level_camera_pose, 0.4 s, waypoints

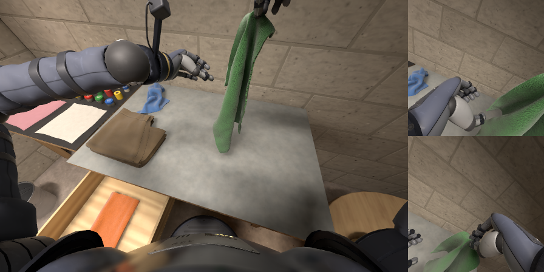R 110 57 359, 13 94 31, 38 -33 86, 0, tips 16 39 124, 22 52 126, 8 49 126, -13 48 121, -28 49 110. L 9 208 397, 84 52 18, 21 0 -98, 38, tips 15 -20 124, 21 -73 125, 4 -73 125, -12 -74 121, -28 -76 109. Base. Head 0 53. Camera 1367, 0 80 61, 100 0 0
R527514340513594531538467586000t500500500i500500500m500500500r500500500l500500500 L502552349584552518521500402038t500500500i500500500m500500500r500500500l500500500 B500500500 E500500

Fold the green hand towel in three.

R527514339515594530542467584000t503534483i497479490m497489494r500501500 L506551350584550521524500403038
